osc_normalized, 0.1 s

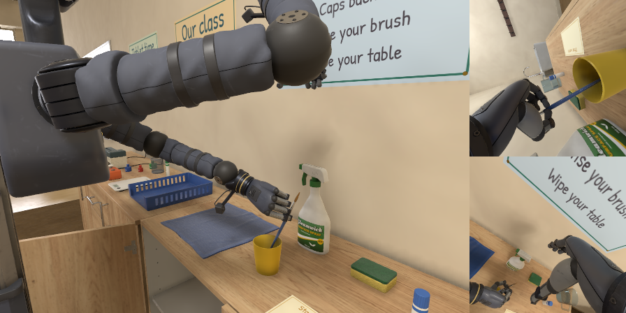R 561 -240 1314, 0 0 -100, 100 0 0, 96, tips 15 -12 123, 21 106 124, 4 106 125, -13 107 122, -28 104 102. L 536 -256 964, 77 -45 -45, 50 87 0, 0, tips 18 -36 107, 19 -54 108, 6 -45 64, -10 -42 58, -22 -41 53. Camera -18 -729 1283, 60 78 -21, 79 -61 -2

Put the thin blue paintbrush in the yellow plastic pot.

[0.000, 0.000, 0.000, 0.000, 0.000, 0.000, -1.00, 0.000, 0.000, 0.000, 0.000, 0.000, 0.000, 0.000, 0.000, 0.000, 0.000, 0.000, 0.000, 0.000, 0.000, 0.000, -0.003, -0.002, -0.030, 0.004, 0.009, -0.001, 1.00, 0.000, 0.000, 0.000, 0.000, 0.000, 0.000, 0.000, 0.000, 0.000, 0.000, 0.000, 0.000, 0.000, 0.000, 0.000]
